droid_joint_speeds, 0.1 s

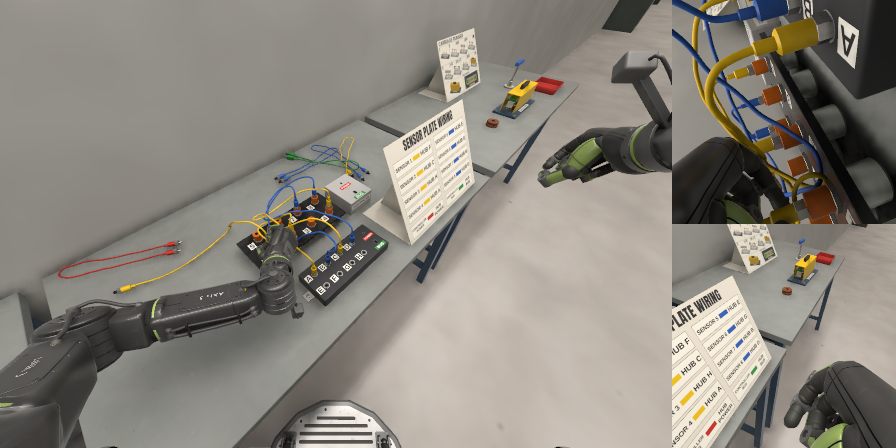R joints 54 80 -30 121 67 -81 84, 467 -362 340, 29 37 -88, 77 -63 -1, 11, tips 17 29 106, 17 65 108, 6 44 74, -10 40 66, -22 39 60. L joints 42 35 -79 110 -24 -85 18, 513 179 91, 56 72 -40, -79 61 -2, 0, tips 14 -36 106, 18 -58 109, 6 -45 63, -10 -43 56, -22 -42 51. Torso joints 452. Base. Head 0 48. Camera 99 -3 620, 67 0 -74, 0 -100 0

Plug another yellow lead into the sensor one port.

[0.00, -0.01, 0.00, -0.01, -0.01, -0.01, 0.00, 0.89, 0.000, 0.000, 0.000, 0.000, 0.000, 0.000, 0.000, 0.000, 0.000, 0.000, 0.000, 0.000, 0.000, 0.000, 0.000, -0.02, -0.01, -0.01, -0.05, -0.02, 0.03, 0.03, 1.00, 0.000, 0.000, 0.000, 0.000, 0.000, 0.000, 0.000, 0.000, 0.000, 0.000, 0.000, 0.000, 0.000, 0.000, 0.000, 0.000, 0.000, 0.000, 0.00, 0.00, 0.00]
